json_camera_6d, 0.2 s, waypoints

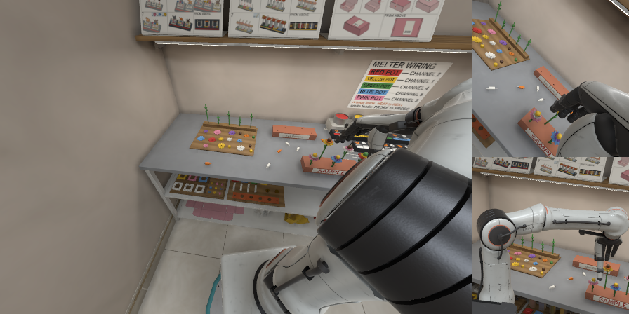R 431 -15 579, 0 71 71, -11 -70 70, 136, tips 21 -15 175, 30 148 177, 6 149 178, -18 150 173, -40 147 146. Base. Camera 689, 0 -71 -71
{"arm": {"position": [0.431, -0.015, 0.579], "rotation": [-0.993, 0.081, -0.081, -0.115, -0.702, 0.703], "gripper": 0.136, "thumb": [0.021, -0.015, 0.175], "index": [0.030, 0.148, 0.177], "middle": [0.006, 0.149, 0.178], "ring": [-0.018, 0.150, 0.173], "little": [-0.040, 0.147, 0.146]}, "base": [0.000, 0.000, 0.000]}

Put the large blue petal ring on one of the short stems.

{"arm": {"position": [0.431, -0.015, 0.579], "rotation": [-0.993, 0.081, -0.081, -0.115, -0.702, 0.703], "gripper": 0.136, "thumb": [0.021, -0.015, 0.175], "index": [0.030, 0.148, 0.177], "middle": [0.006, 0.149, 0.178], "ring": [-0.018, 0.150, 0.173], "little": [-0.040, 0.147, 0.146]}, "base": [0.000, 0.000, 0.000]}
